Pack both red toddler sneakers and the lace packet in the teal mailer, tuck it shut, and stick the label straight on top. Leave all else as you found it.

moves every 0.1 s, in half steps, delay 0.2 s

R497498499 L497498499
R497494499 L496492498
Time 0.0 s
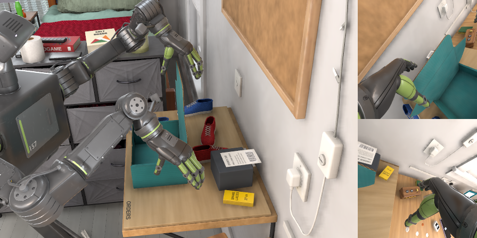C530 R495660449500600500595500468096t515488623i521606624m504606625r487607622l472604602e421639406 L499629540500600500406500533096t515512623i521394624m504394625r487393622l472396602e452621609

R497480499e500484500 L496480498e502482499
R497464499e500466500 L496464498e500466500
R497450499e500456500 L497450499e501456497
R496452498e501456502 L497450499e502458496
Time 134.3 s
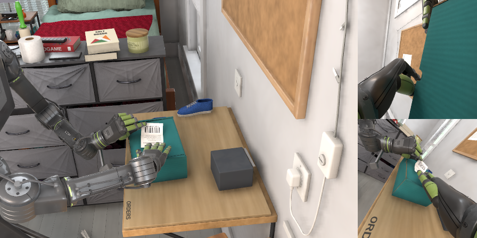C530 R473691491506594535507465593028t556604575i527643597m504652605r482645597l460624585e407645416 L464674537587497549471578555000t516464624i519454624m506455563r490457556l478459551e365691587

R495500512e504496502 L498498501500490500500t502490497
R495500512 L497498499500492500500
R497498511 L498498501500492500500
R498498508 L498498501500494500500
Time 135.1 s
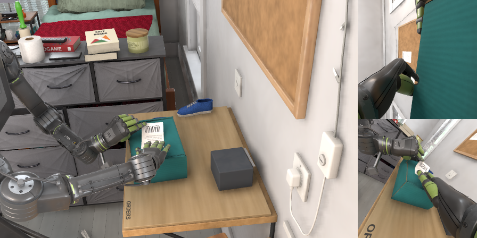C530 R473692494506594535507465593028t556604575i527643597m504652605r482645597l460624585e408645417 L465674537581497558465578552000t515465624i518454624m506455563r490457556l478459551e366692581

hold
R497498502 L498496504
hold
L497498502
L497498502
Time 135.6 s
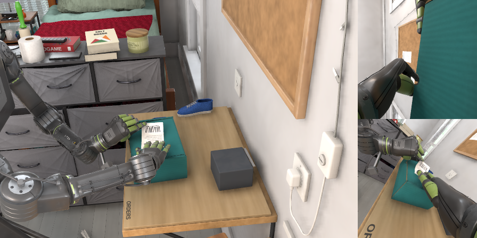C530 R473692494506594535507465593028t556604575i527643597m504652605r482645597l460624585e407645417 L465674537581497558465578552000t515465624i518454624m506455563r490457556l478459551e366692581

hold
L497498502
L491498500
L485498497
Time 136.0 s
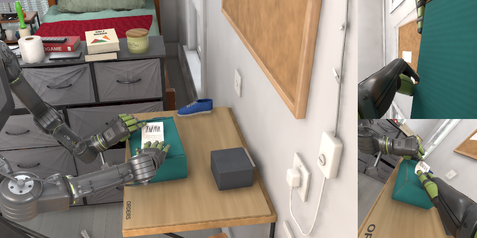C530 R473692494506594535507465593028t556604575i527643597m504652605r482645597l460624585e407645417 L465674537581497558465578552000t516465624i518454624m506455563r490457556l478459551e366692581

L482498496
L482498496
hold
hold
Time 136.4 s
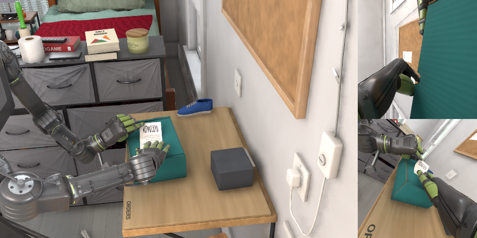C530 R472692494506594535507465593028t556604575i527643597m504652605r482645597l460624585e407645417 L462674536581497558465578552000t515465624i518454624m506455563r490457556l478459551e364692581

hold
R498506497500498500500
R498514492500496500500
R497522490499494498500
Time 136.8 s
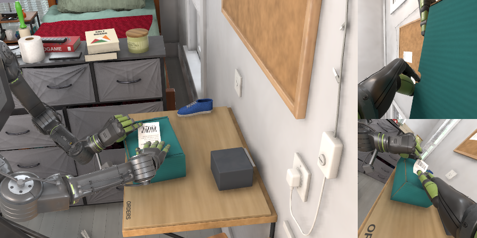C530 R473692494506594535507465593028t556604575i527643597m504652605r482645597l460624585e407645417 L461674536581497558465578552000t515465624i518454624m506455563r490457556l478459551e364693581

R496524489499492498500
R496522489500492500500 Lt502488496i501508496
R497518490500494500500m501501499
R496514493i499499501 L501490497
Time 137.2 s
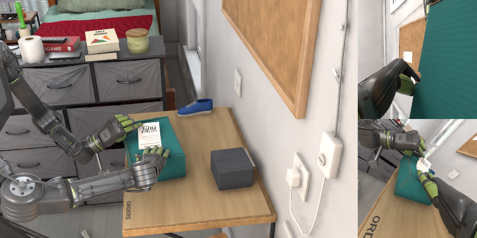C530 R472696492505594535504465594028t556604575i527643597m504652604r482645597l460624585e407647418 L461674536581497558465578552000t515465624i518454624m506455563r490457556l478459551e364693581

Rm502496504 L502482492
Ri500499502m503496503r501498502 L504478491
Rm503497502r501498503 L506478490
Ri500498503m502497503r501497503 L507478492
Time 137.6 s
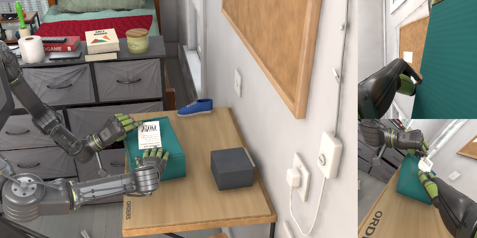C530 R472698491504593536500464593031t555604574i526645595m503656599r482646595l460624585e407649419 L462672535581497558465578552000t515463623i517453624m506455563r490457556l478459551e364693580

Rm502499501r501497504 L507478492
Ri500497504 L507478492
Rm501498502r501497504 L504478491
Rt501499501i501496504 L504478491
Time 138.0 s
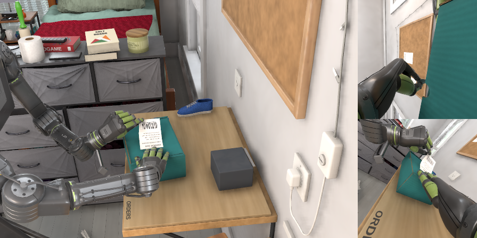C530 R472698491504593537501463593030t555605574i526645595m505655599r482646596l460624585e407649419 L463669533581497558465578552000t515463623i517453624m506455563r490457556l478459551e366692578

Ri501495505m500498503r501497503 L504478491
Ri501496504m500497504 L506476490
Rt501499501r501497504 L507472487
Rm500497504r501496505 L507474487
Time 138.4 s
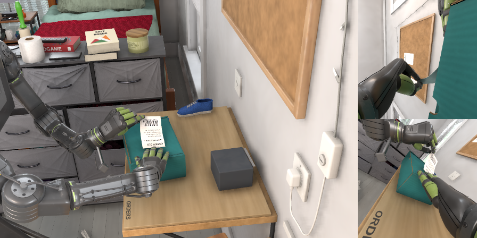C530 R472698491504593537500463593030t555604574i527644596m505655599r482646596l460624585e407649419 L464664531581497558465578552000t515463623i517453624m506455563r490457556l478459551e368692576

Rt501499501m500497505 L504478491
Rm500495506r501497503 L502486496
Ri500496504m499494506
Rt501499501m499496504r501497503
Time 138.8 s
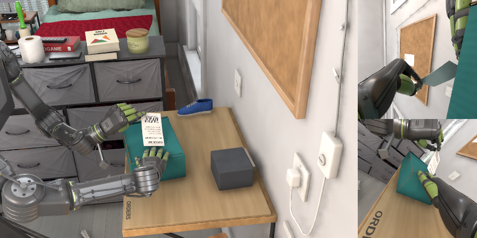C530 R472698491504593537500463593030t555604574i527644596m505655600r482646597l460624585e407649419 L466659528581497558465578552000t515463623i517453624m506455563r490457556l478459551e370691573

Rm499495506r501496504
Ri500496504 Lt503490497i502510496
Ri500496505m500494506
Rt501499500
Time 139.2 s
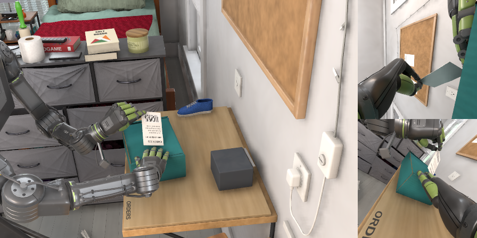C530 R472698491504593537500463593030t555604575i527643596m505654601r482645597l460624585e407649419 L466658528581497558465578552000t515463623i517453624m506455563r490457556l478459551e370691573

L498500501
Ri500497504m499495506
Rt503499500m499494507
Rt504499500i501498503
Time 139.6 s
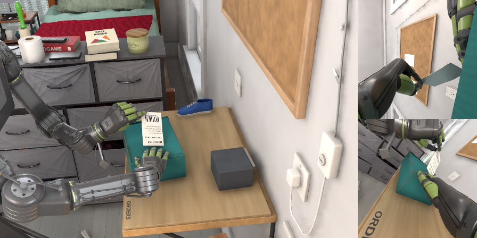C530 R472698491504593537500463593030t555603575i527643597m505654601r482644598l460624585e407649419 L466658528581497558465578552000t516463623i518453624m506455563r490457556l478459551e370691573

Ri500495505
Rt500501500i500494506 L495500503500500496500
R496510498494500501500t498501500i500494506 L484502504503500489500
Rt499500500i501498501 L474504508505500484500
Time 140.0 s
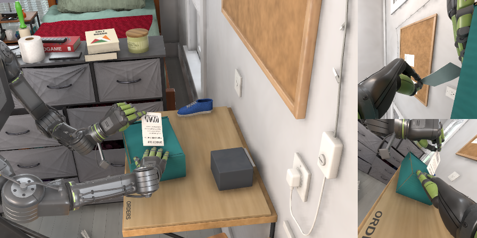C530 R472698491504593538500462593030t559603574i527642598m504653602r483644598l460624585e407649419 L466658528581497558465578552000t516463623i518453624m506455563r490457556l478459551e370691573

Rt498501500i501499500m500495505r500498502 L468506509505502481500
Rt501500500i501499499 L471510510504502482500
Rt499501500i501499499m500496504r500499502 L478514510502500487500
Ri501499499 L486518512502500495500
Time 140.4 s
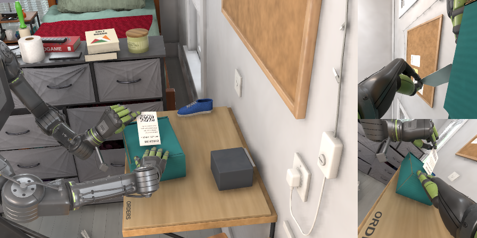C530 R472698491504592538500462592029t557603574i526642599m504653603r483643599l460624585e407649419 L461659529581485557476580555000t516463623i518453624m506455563r490457556l478459551e369691577

Ri501499498r500499501 L489520513
Ri501500497r500499501 L491520512
Ri501500497r500499501 L493518511
Ri501502496 L495512507
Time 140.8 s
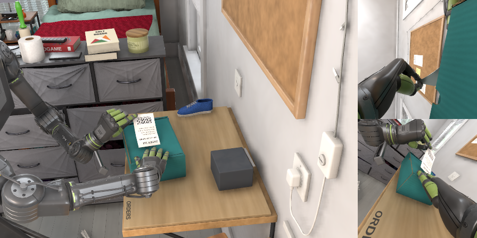C530 R472698491504593538500462593029t556604574i527643597m504654601r482645598l460624585e407649419 L458663532580482557479580556000t516463623i518453624m506455563r490457556l478459551e367691580

Ri501500500 L498504504
Ri500501500
Ri499501501m500494507
Ri499500502
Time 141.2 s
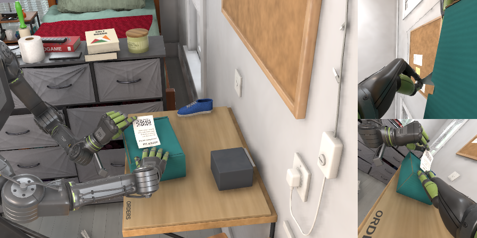C530 R472698491504593537500463593030t556604574i528644594m504654601r482645597l460624585e407649419 L457666533580482557479580556000t516463623i518453624m506455563r490457556l478459551e366692581

Ri499498503m500493507 L499500503502502496500
L499504503505508493500
Rm500493508r500497502 L498510505507512489500
Rt500499501i500499502 L498512505511514487500
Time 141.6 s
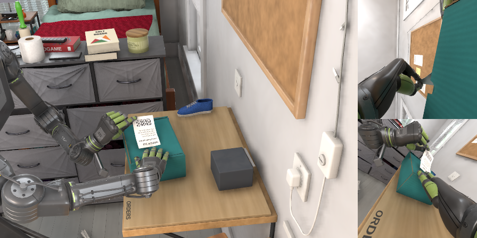C530 R472698491504593537500463593030t556604574i527644595m504654601r482645597l460624585e407649419 L457666533580481556480580556000t516463623i518453624m506455563r490457556l478459551e366691582

Rm500493508 L498512505510512490500
Rr500497503 L498512504508510493500
Rt499500501i500499501m500494507 L498510504504506495500
Rt501500501i499500500
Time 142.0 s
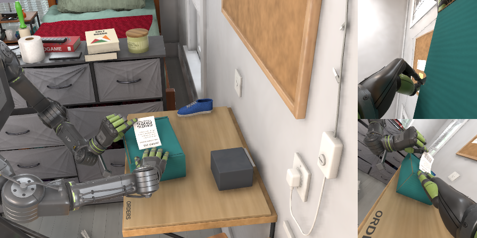C530 R472698491504593537500462593030t555604574i527644596m504654601r482644597l460624585e407649419 L457669533583470546493577564000t516463623i518453624m506455563r490457556l478459551e368689587

Rt499500500m501494506 L498498501502500499500
Rt500500501i500499501
Ri500499501
R496500500t500500501m501492507 L501498502
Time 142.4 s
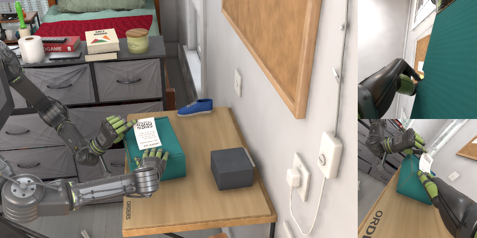C530 R472698491504593538500462593030t556603575i526644596m504654601r482644597l460624585e407649419 L457670533584468544495576565000t516463623i518453624m506455563r490457556l478459551e369689589

R493482499t501500500i500499501 L502498503500504500500
R489470509m501493507r501498503 L502498503500506500500
R483468526t501500499m501493506r501500501 L500498504500506500500
R480476541t499501499m500501500r500502499e504486500
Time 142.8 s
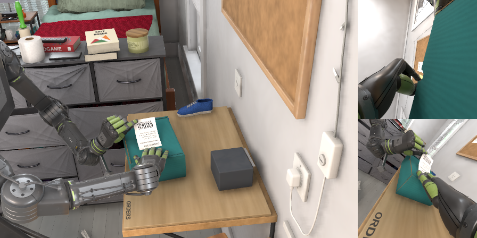C530 R472696491504593536500464593027t556603575i527643597m505649606r482642599l460624585e407648418 L458670534585468542496576565000t516463623i518453624m506455563r490457556l478459551e369688590

R479492544m499505496r500503497e505492504 L498502501t504490497
R486508536m499506495 L500504500
R491522521m500505495r500501499 L499506498
R496524509
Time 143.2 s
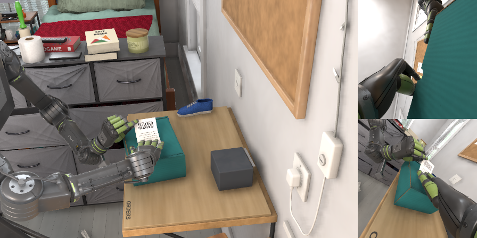C530 R468692498504594535500465594026t556604574i527643597m505649607r483644599l460624585e408646417 L458670534585468541497576566000t516463623i518453624m506455563r490457556l478459551e369688591

R498524504
R498520501
R497522499r500500499
R497522499m499498502r500499501
